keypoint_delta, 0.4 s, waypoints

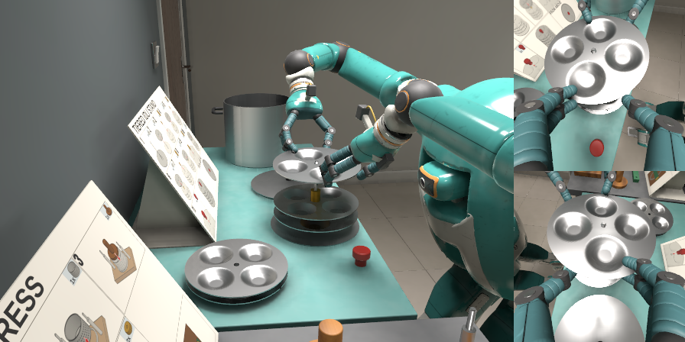R 117 323 965, 6 75 -66, -98 -9 -19, 63, tips 0 -40 145, 12 40 146, -12 40 146. L 171 324 802, -33 74 59, 92 11 38, 64, tips 0 41 146, 12 -39 147, -12 -40 147. Base. Camera 1356, -1 36 93, 100 2 0

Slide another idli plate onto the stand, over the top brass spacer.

R501505498506500502497499499t500498501i500501501m500502501 L499503501506501503497499501t500502500i500497500m500498500 B500500500
